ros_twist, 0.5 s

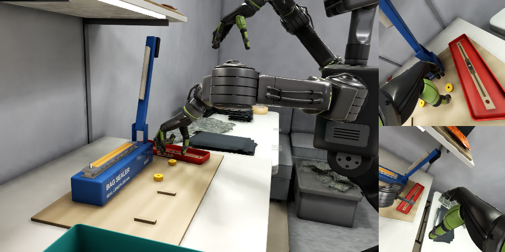R 423 69 405, 0 0 -100, 100 0 0, 96, tips 15 -12 123, 21 106 124, 4 106 125, -13 107 122, -28 104 102. L 528 252 62, 1 0 -100, -97 -25 -1, 54, tips 15 -12 124, 23 -81 125, 6 -81 125, -10 -40 66, -21 -39 59. Base. Camera 39 1050 385, 46 -85 -25, -87 -48 4

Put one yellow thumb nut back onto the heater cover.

right_twist: {linear: {x: 0.000, y: 0.000, z: 0.000}, angular: {x: 0.00, y: 0.00, z: 0.00}}
right_gripper: {position: 0.096}
right_thumb: {thumb_x: 0.000, thumb_y: 0.000, thumb_z: 0.000}
right_index: {index_x: 0.000, index_y: 0.000, index_z: 0.000}
right_middle: {middle_x: 0.000, middle_y: 0.000, middle_z: 0.000}
right_ring: {ring_x: 0.000, ring_y: 0.000, ring_z: 0.000}
right_little: {little_x: 0.000, little_y: 0.000, little_z: 0.000}
left_twist: {linear: {x: 0.000, y: -0.001, z: -0.007}, angular: {x: 0.00, y: 0.00, z: 0.00}}
left_gripper: {position: 0.054}
left_thumb: {thumb_x: 0.000, thumb_y: 0.000, thumb_z: 0.000}
left_index: {index_x: 0.000, index_y: 0.000, index_z: 0.000}
left_middle: {middle_x: 0.000, middle_y: 0.000, middle_z: 0.000}
left_ring: {ring_x: 0.000, ring_y: 0.000, ring_z: 0.000}
left_little: {little_x: 0.000, little_y: 0.000, little_z: 0.000}
cmd_vel: {linear: {x: 0.000, y: 0.000}, angular: {z: 0.000}}
